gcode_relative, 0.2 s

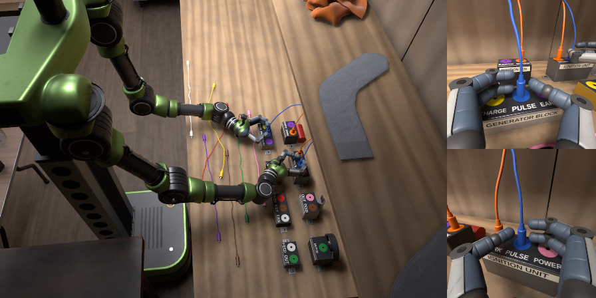R 760 -54 89, 95 31 -1, 31 -95 9, 20, tips 0 -19 129, 12 18 130, -12 18 130. L 656 122 63, 98 -20 0, -20 -98 -6, 20, tips 0 19 129, 12 -18 130, -12 -18 130. Base. Camera 375 -796 1284, 5 57 -82, 100 -9 0

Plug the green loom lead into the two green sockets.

T1 G91 G1 X-10.7 Y-3.4 Z7.8 A0.0 B0.0 C0.0 S20.2
T2 G91 G1 X-9.9 Y2.0 Z8.1 A0.0 B0.0 C0.0 S19.9
